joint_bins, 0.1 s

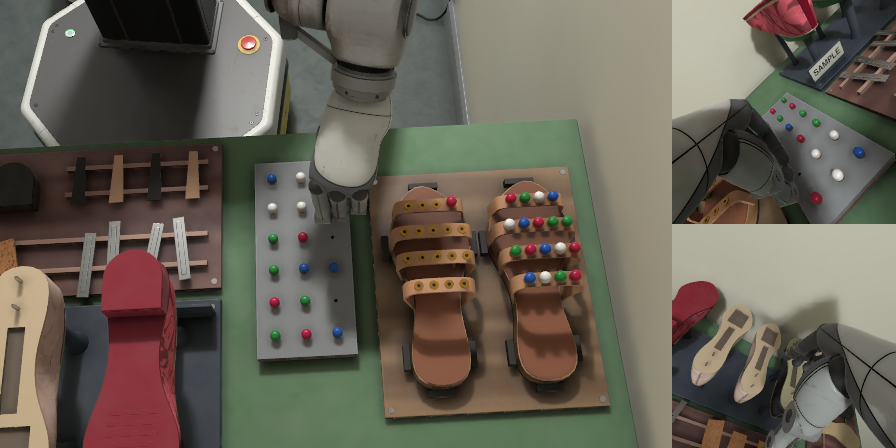R joints 87 30 -58 91 -125 95 -108, 630 55 301, 0 0 -100, 100 0 0, 104, tips 9 -10 133, 25 112 135, 7 113 135, -11 113 131. L joints -4 34 6 122 34 -74 6, 514 440 31, 7 -1 -100, -99 12 -7, 0, tips 18 -40 123, 19 -61 124, 7 -47 74, -11 -44 66. Torso joints 746. Base. Camera 862 483 839, -37 -5 -93, -9 100 -2

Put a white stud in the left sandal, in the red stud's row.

128 128 128 128 128 128 128 255 128 128 128 128 128 128 128 128 128 128 128 128 129 134 134 126 137 127 126 0 128 128 128 128 128 128 128 128 128 128 128 128 128 128 128 128
